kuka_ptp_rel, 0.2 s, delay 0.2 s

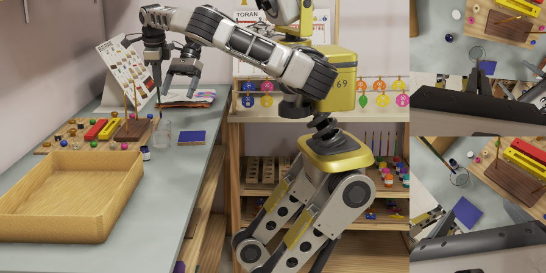R joints 89 104 -82 131 -74 62 -14, 347 -317 148, 41 40 -82, 64 -76 -6, 110. L joints 118 -12 -102 60 -52 79 54, 417 -165 224, -3 -20 -98, -26 -95 20, 5. Torso joints 316. Base. Camera 506 1539 591, -13 -94 -31, -99 14 -4

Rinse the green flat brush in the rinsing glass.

R: PTP_REL {A1 0.90, A2 -2.01, A3 3.77, A4 0.83, A5 -4.19, A6 3.32, A7 11.73}
R: GRIP(110.0)
L: PTP_REL {A1 0.00, A2 -0.06, A3 0.00, A4 -0.07, A5 0.00, A6 0.02, A7 0.01}
L: GRIP(0.0)
